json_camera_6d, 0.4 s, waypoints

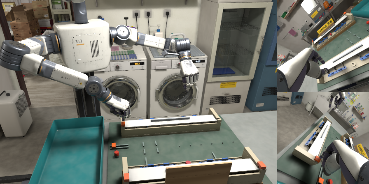R -75 128 1026, 7 89 46, 99 -11 6, 0, tips 22 44 80, 17 50 125, 6 44 74, -10 40 66, -22 39 60. L 243 -20 1093, 7 92 38, -15 -37 92, 7, tips 15 -31 124, 15 -62 125, 6 -43 74, -10 -40 66, -22 -39 59. Camera 717, -1 -88 -47
{"right": {"position": [-0.075, 0.128, 1.026], "rotation": [-0.106, -0.451, 0.886, 0.992, -0.108, 0.064], "gripper": 0.000, "thumb": [0.022, 0.044, 0.080], "index": [0.017, 0.050, 0.125], "middle": [0.006, 0.044, 0.074], "ring": [-0.010, 0.040, 0.066], "little": [-0.022, 0.039, 0.060]}, "left": {"position": [0.243, -0.020, 1.093], "rotation": [-0.986, 0.126, -0.113, -0.152, -0.370, 0.916], "gripper": 0.007, "thumb": [0.015, -0.031, 0.124], "index": [0.015, -0.062, 0.125], "middle": [0.006, -0.043, 0.074], "ring": [-0.010, -0.040, 0.066], "little": [-0.022, -0.039, 0.059]}}

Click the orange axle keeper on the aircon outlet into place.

{"right": {"position": [-0.076, 0.140, 1.033], "rotation": [-0.083, -0.406, 0.910, 0.995, -0.087, 0.052], "gripper": 0.000, "thumb": [0.021, 0.044, 0.080], "index": [0.017, 0.047, 0.125], "middle": [0.006, 0.044, 0.074], "ring": [-0.010, 0.041, 0.066], "little": [-0.022, 0.039, 0.060]}, "left": {"position": [0.243, -0.021, 1.093], "rotation": [-0.986, 0.126, -0.113, -0.152, -0.370, 0.917], "gripper": 0.007, "thumb": [0.015, -0.031, 0.124], "index": [0.015, -0.062, 0.125], "middle": [0.006, -0.044, 0.074], "ring": [-0.010, -0.040, 0.067], "little": [-0.021, -0.039, 0.059]}}
